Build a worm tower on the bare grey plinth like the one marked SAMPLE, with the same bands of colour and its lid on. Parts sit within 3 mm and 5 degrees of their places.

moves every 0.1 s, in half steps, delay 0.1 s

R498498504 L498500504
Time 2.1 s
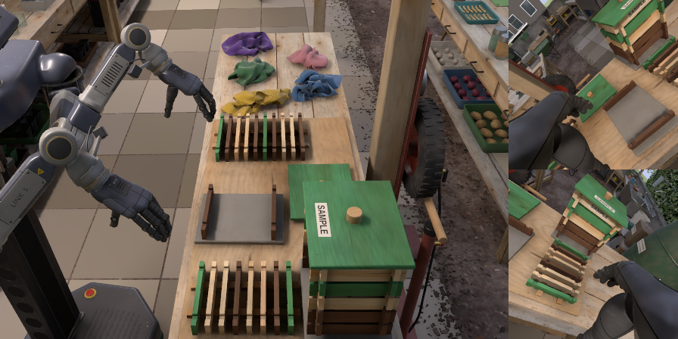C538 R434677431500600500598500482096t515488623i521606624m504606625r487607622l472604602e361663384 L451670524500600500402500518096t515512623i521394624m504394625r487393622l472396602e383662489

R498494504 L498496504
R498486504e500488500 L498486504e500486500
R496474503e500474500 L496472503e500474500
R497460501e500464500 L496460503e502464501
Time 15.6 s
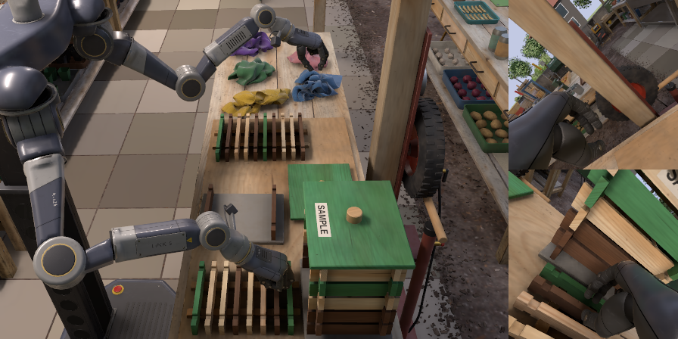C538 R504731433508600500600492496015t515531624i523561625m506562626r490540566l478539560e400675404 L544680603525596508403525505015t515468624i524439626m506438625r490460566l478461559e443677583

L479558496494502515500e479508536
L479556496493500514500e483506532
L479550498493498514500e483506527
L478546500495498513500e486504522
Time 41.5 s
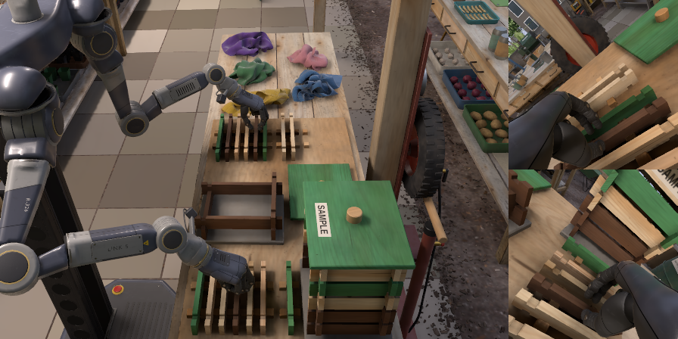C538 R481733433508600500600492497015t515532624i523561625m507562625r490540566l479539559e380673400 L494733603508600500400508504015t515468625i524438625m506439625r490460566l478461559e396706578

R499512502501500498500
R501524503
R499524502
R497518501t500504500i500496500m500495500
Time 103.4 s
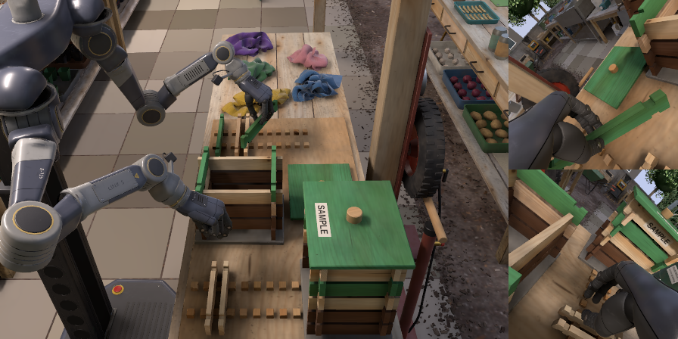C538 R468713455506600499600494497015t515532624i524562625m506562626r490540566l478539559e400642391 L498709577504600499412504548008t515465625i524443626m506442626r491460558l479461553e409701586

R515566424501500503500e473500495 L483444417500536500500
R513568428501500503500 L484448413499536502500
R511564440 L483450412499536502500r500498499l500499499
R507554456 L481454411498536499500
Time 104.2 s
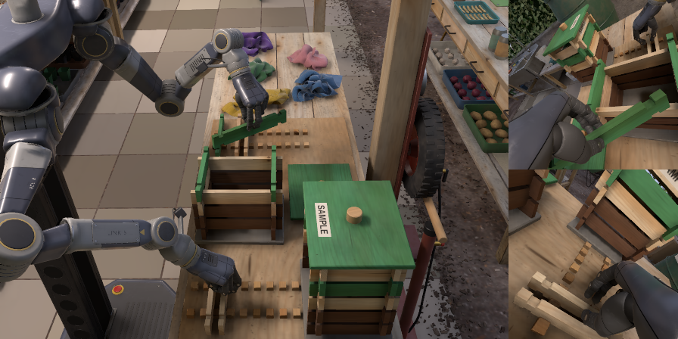C538 R472734433504600500600496497015t515532624i524562625m506562626r490540566l479539559e390646390 L491689540503600497448504586008t515465625i524443626m506442626r490458556l478459551e428692584

L480472404500536500500
L481478402499534502500
L481484402497534501500
R497498501 L479490401498536499500
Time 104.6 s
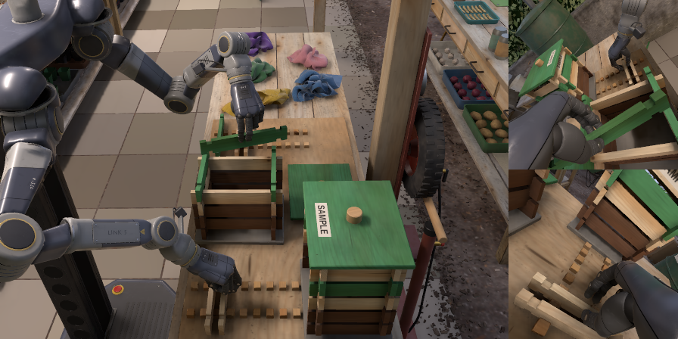C538 R473734434504600500600496497015t515532624i524562625m506562626r490540566l479539559e390646390 L487682515501600497477503597008t515465625i524443626m506442626r490458556l478459551e438685577

L478502403500536500500
L481512407500534500500
L483522419498522499500
L486526436498508499500
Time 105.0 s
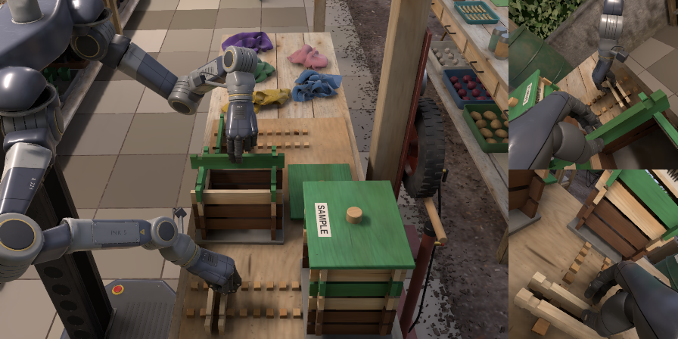C538 R472734434504600500600496497015t515532624i524562625m506562626r490540566l479539559e390646390 L482684493500600498503502600008t515465625i524443626m506442626r490458556l478459551e444679566

L491516466498502499500
hold
L498498504
hold
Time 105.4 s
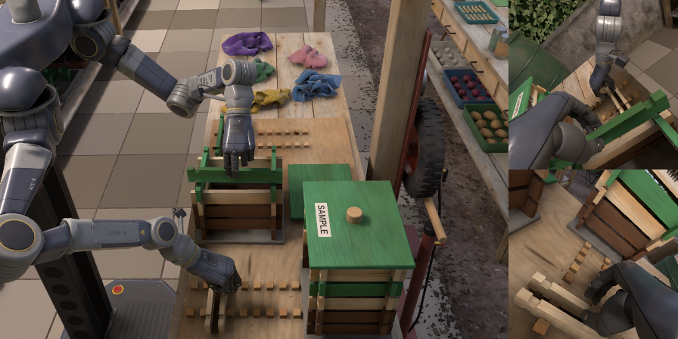C538 R472734433504600500600496497015t515532624i524562625m506562626r490540566l479539559e390646390 L481687486500600497506503600008t515465625i524443626m506442626r490458556l478459551e444679562

hold
hold
L496498503
L495498504
hold
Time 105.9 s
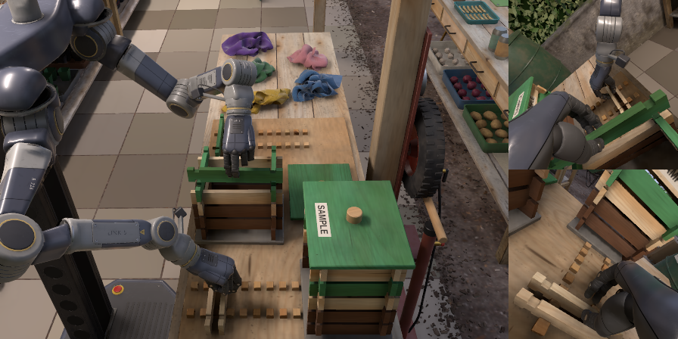C538 R472734434504600500600496497015t515532624i524562625m506562626r490540566l479539559e390646390 L481687486500600497505503600008t515465625i524443626m506442626r490458556l478459551e444679562

L497500505
hold
hold
L499510502500496500500
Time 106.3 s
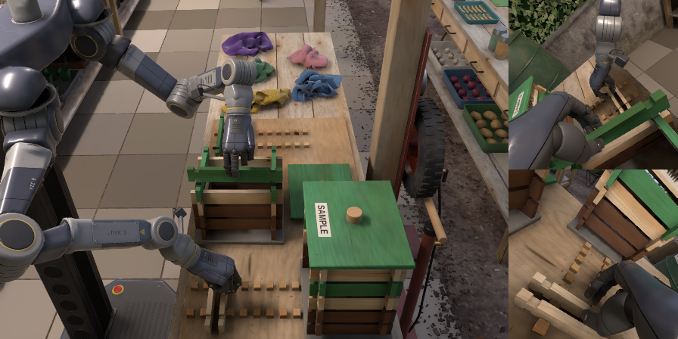C538 R472734434504600500600496497015t515532624i524562625m506562626r490540566l479539559e390646390 L481687487500600497505503600008t515465625i524443626m506442626r490458556l478459551e443679562

L499520502499494502500
L498524504
L498522504498498499500
L498518504
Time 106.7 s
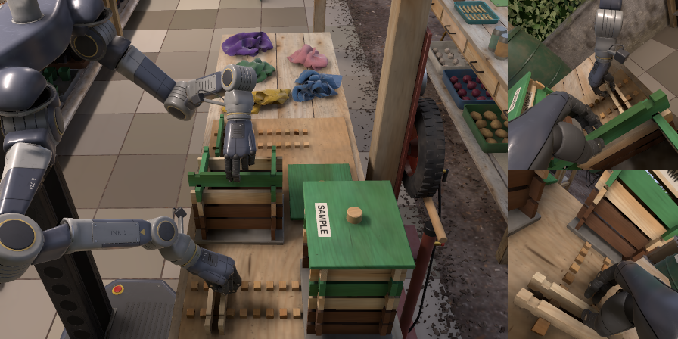C538 R472734434504600500600496497015t515532624i524562625m506562626r490540566l479539559e390646390 L481692487499600496502504600008t515465625i524443626m506442626r490458556l478459551e442681562

L496512503500502500500
L497506501
hold
hold
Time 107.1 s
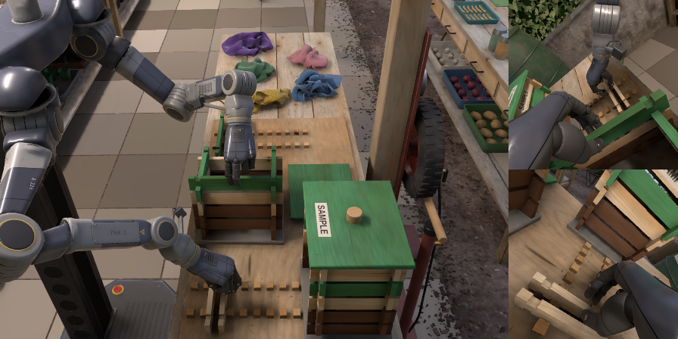C538 R472734434504600500600496497015t515532624i524562625m506562626r490540566l479539559e390646390 L481694487499600496503504600008t515465625i524443626m506442626r490458556l478459551e440683563

Lt501492498i499504499m500503499l500499500
L498498504t500497499i500501499m500501499l500499500
Lt500501500i500499500m500499500l500501500
L496496503t500502500i500498500m500498500l500501500
L496482503t500503500i500497500m500497500e510490503
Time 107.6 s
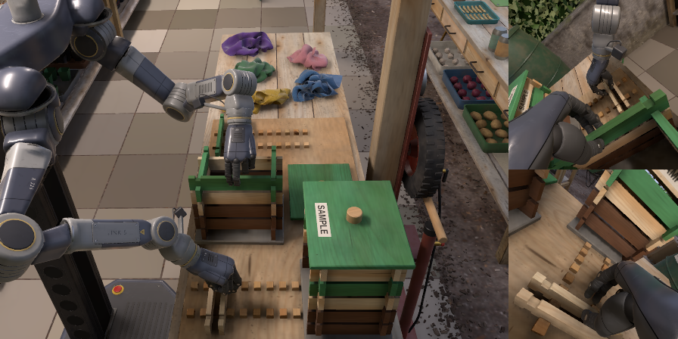C538 R472734434504600500600496497015t515532624i524562625m506562626r490540566l479539559e390646390 L481694487499600496503504600011t515467625i524441626m507441626r490458556l478459551e440683563

L497468510500496500500t500504500i500496500m500496500e512486506
L492476541500484500500t500504500i500494500m500495500r500500503l500500503
L485490576500472500500t501500500i500499500m500499500r500501504l501501503
L482504595498466499500r500502507l501501506
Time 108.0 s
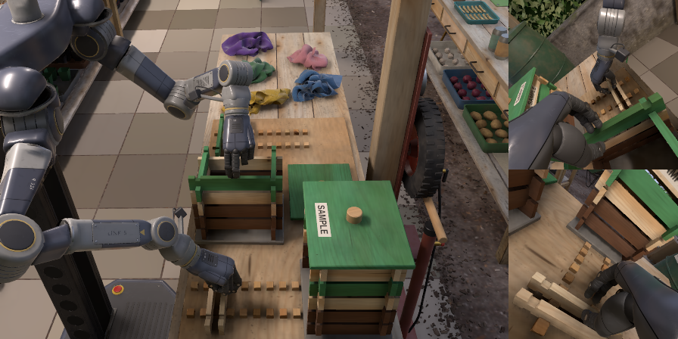C538 R473734433504600500600496497015t515532624i524562625m506562626r490540566l479539559e390646390 L480690493499600496495504600020t514471625i524436626m507436626r490458558l478459553e441683565

L482512599500464500500i500502499
L480516598500464500500m500501499r500499503l501501504
L481518596500464500500t500499500r500500502l500500502
L482522595502466501500r500500502
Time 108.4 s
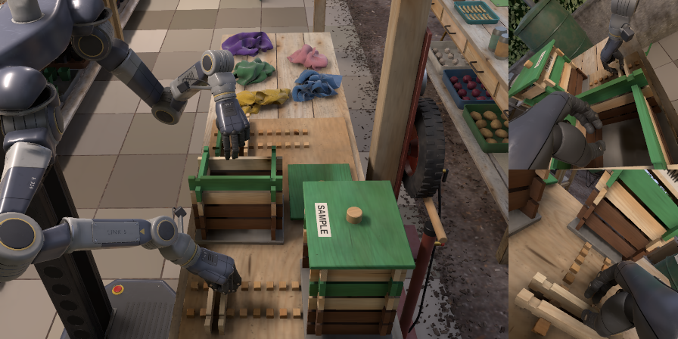C538 R472734434504600500600496497015t515532624i524562625m506562626r490540566l479539559e390646390 L477692514501600495467505594016t515469625i524438625m507438625r490459564l479461558e428693576

L484524595502466501500l500500501
L484526595503464499500
L482528595503464499500
L482528595500464500500
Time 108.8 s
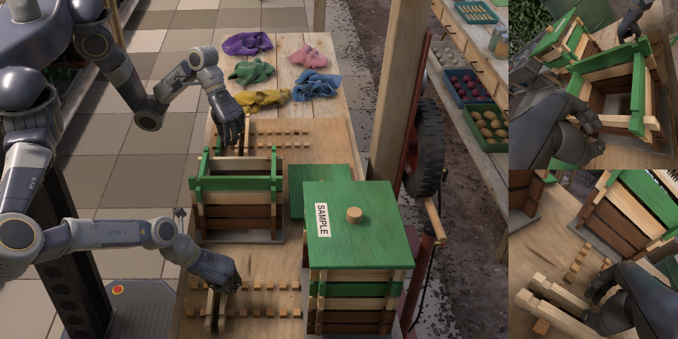C538 R472734434504600500600496497015t515532624i524562625m506562626r490540566l479539559e390646390 L473698535503600496442505582016t515468625i524438625m507438625r490459566l478461559e412701579

L482530595500464500500
L483534593502464501500
L484536591502464501500
L484536591500464500500
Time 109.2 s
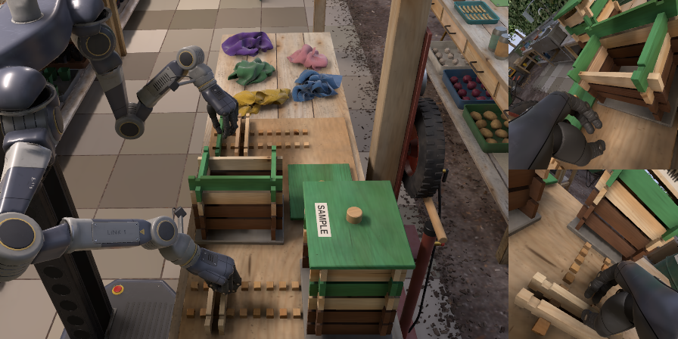C538 R472734434504600500600496497015t515532624i524562625m506562626r490540566l479539559e390646390 L470705556503600497422505562016t515468625i524438625m507438625r490459566l478461559e395706576

L484538591501464498500
L483542588501464498500
L483544588502464501500
L484546587502464501500
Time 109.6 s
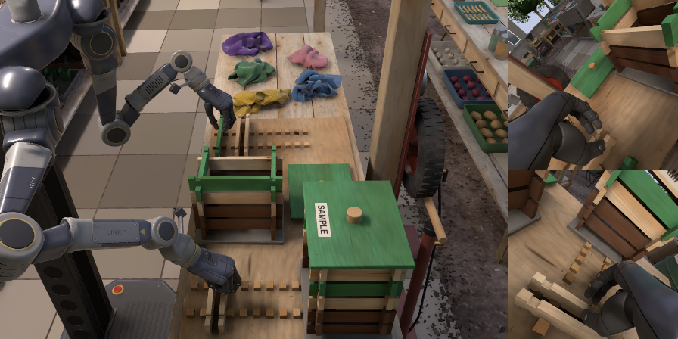C538 R472734434504600500600496497015t515532624i524562625m506562626r490540566l479539559e391646390 L467713573505600498409506541016t515468625i524438625m507438625r490459566l478461559e383707568

L485550585501464498500
L484554582501464498500
L486556578500466500500
L486554570500478500500
